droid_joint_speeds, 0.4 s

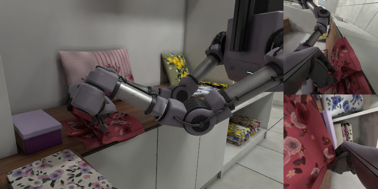R joints 43 -15 67 -14 -50 -45, 764 -160 69, 52 -41 -75, 75 64 18, 0, tips 14 43 124, 21 55 125, 5 45 63, -12 43 56, -28 40 51. L joints 49 -8 67 59 -106 -115, 624 5 72, 37 -55 -74, 69 70 -18, 2, tips 14 -25 124, 20 -40 122, 5 -45 63, -12 -43 55, -28 -40 51. Torso joints 303. Base. Camera 548 729 376, -11 -96 -27, -99 11 1

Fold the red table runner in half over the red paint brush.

[-0.01, 0.00, 0.01, 0.00, -0.01, -0.01, 1.00, 0.000, 0.000, 0.000, 0.000, 0.000, 0.000, 0.000, 0.000, 0.000, 0.000, 0.000, 0.000, 0.000, 0.000, 0.000, -0.01, 0.00, 0.01, 0.00, 0.00, 0.00, 1.00, 0.000, 0.000, 0.000, 0.000, 0.000, 0.000, 0.000, 0.000, 0.000, 0.000, 0.000, 0.000, 0.000, 0.000, 0.000, 0.086, 0.000, 0.000, 0.000]
